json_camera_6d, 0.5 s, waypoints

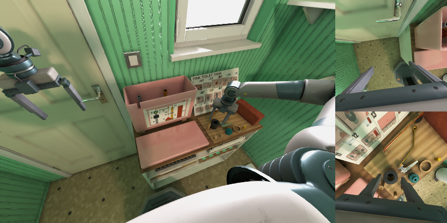R 336 60 764, 0 67 75, 85 39 -35, 71. L -417 -1 450, 0 67 74, 94 -25 23, 128. Base. Head -20 48. Camera 1470, 0 -67 -75
{"right": {"position": [0.336, 0.060, 0.764], "rotation": [0.528, -0.635, 0.564, 0.849, 0.393, -0.352], "gripper": 0.071}, "left": {"position": [-0.417, -0.001, 0.450], "rotation": [-0.342, -0.699, 0.628, 0.940, -0.254, 0.228], "gripper": 0.128}, "base": [0.000, 0.000, 0.000], "head": [-0.348, 0.838]}

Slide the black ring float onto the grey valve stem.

{"right": {"position": [0.333, 0.080, 0.787], "rotation": [0.523, -0.635, 0.568, 0.852, 0.395, -0.343], "gripper": 0.071}, "left": {"position": [-0.417, -0.001, 0.450], "rotation": [-0.342, -0.699, 0.628, 0.940, -0.254, 0.228], "gripper": 0.128}, "base": [0.000, 0.000, 0.000], "head": [-0.347, 0.838]}
